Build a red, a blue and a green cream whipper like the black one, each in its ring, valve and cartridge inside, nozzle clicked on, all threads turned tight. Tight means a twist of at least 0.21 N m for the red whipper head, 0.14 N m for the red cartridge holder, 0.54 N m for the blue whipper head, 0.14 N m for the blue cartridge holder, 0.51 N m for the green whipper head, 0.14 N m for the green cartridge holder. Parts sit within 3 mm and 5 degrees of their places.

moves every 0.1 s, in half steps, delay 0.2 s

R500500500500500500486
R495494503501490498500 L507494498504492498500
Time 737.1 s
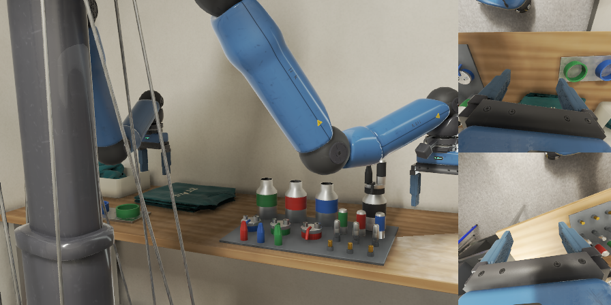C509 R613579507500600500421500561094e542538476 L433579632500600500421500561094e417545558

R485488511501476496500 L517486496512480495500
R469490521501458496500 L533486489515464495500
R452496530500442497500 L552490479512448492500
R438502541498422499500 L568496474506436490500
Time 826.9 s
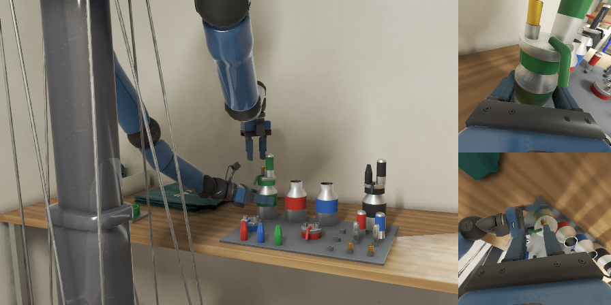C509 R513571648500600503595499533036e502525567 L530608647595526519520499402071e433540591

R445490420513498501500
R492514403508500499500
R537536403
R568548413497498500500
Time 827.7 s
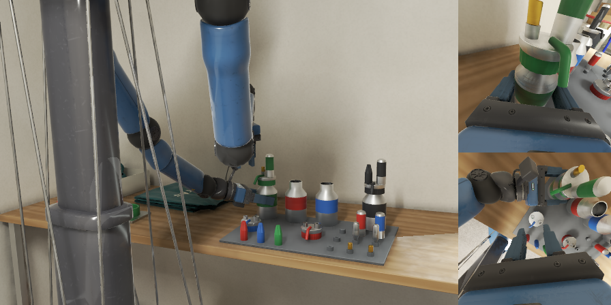C509 R512576614501599510594495534036e500547533 L530608647595526519520499402071e434540591

R554568411490498502500
R545568409490500502500
R532566414
R520564422496498499500
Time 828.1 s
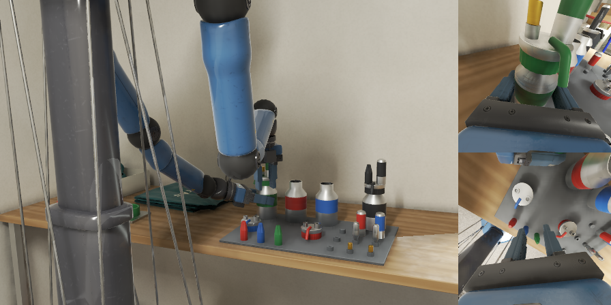C509 R525591596500600503594499535036e500551518 L530608647595526519520499402071e433540591

R510556440
R504542461
R501522480
hold
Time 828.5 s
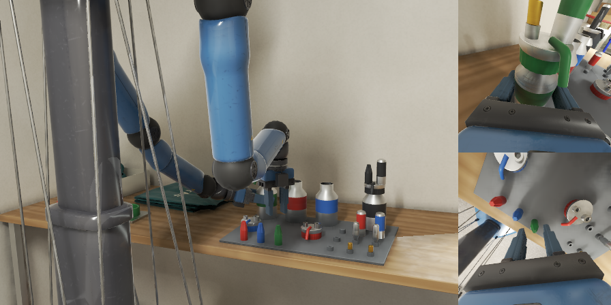C509 R529604581500600500593500536036e497553507 L530608647595526520520499402071e433540591

R500500500
hold
hold
hold
R500514497
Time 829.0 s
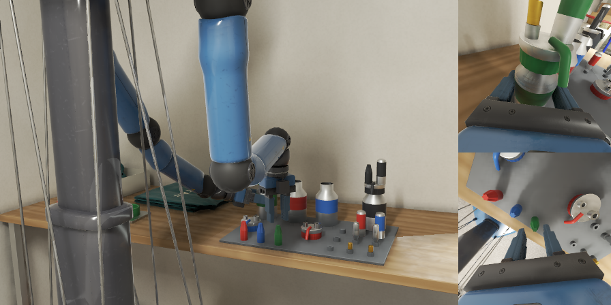C509 R529606579500600500593500536036e497553506 L530608647595526520520499402071e433540591

R501530496502500501500
R501542496
R501546498
R500542500
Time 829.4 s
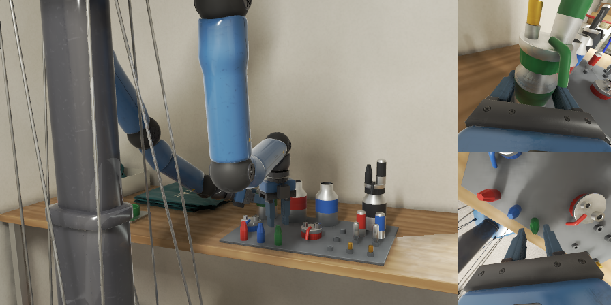C509 R529612579500600500593500536036e497553506 L530608647595526520520499402071e434540591

R500534500
R500526500
R498520499
R498510499
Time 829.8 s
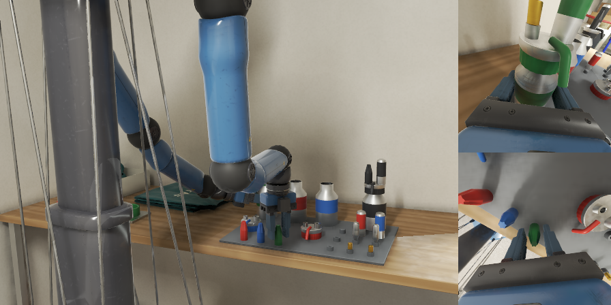C509 R529620579500600500593500536036e497553506 L530608647595526520520499402071e433540591

hold
hold
R500498500500500500475
hold
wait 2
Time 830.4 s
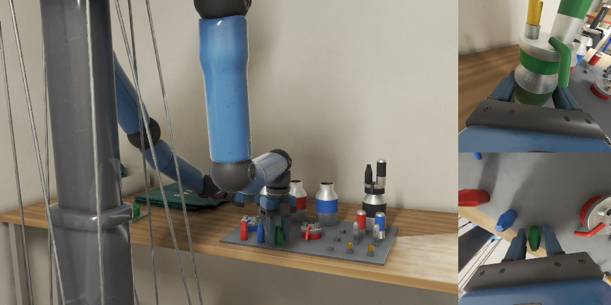C509 R529621579500600500593500536036e497553506 L530608647595526520520499402071e433540591

hold
hold
R498498499
R498486499
R500470500
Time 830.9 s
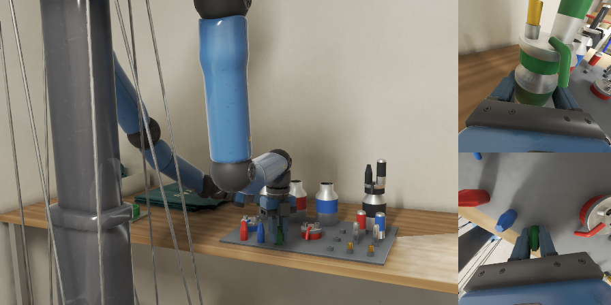C509 R529621579500600500593500536022e497553506 L530608647595526520520499402071e433540591

R499450504
R494434513
R484418534
R475406556501502498500
